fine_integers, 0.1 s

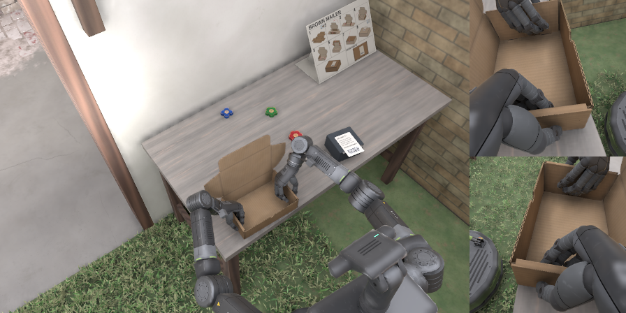R 538 -135 823, -49 -2 -87, 13 99 -9, 16, tips 13 32 123, 20 63 125, 5 63 124, -13 62 122, -27 65 109. L 535 100 814, -46 -6 -89, -27 96 7, 6, tips 16 -30 124, 20 -49 124, 4 -54 125, -12 -58 121, -28 -64 109. Base. Camera -31 385 2153, 52 -26 -81, -48 -87 -3
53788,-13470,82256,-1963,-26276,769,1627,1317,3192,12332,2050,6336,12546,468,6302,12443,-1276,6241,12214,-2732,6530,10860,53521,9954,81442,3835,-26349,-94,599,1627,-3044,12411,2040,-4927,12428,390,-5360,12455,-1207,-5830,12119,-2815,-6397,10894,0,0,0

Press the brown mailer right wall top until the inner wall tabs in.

53723,-13501,81786,-2217,-26203,567,127,2011,4054,12135,2047,6342,12545,471,6260,12447,-1374,6136,12210,-2732,6512,10857,53254,10153,79823,4061,-25973,-78,0,1617,-4768,11856,1993,-4334,12178,405,-5022,12318,-1183,-5755,12075,-2776,-6412,10891,11,1,0
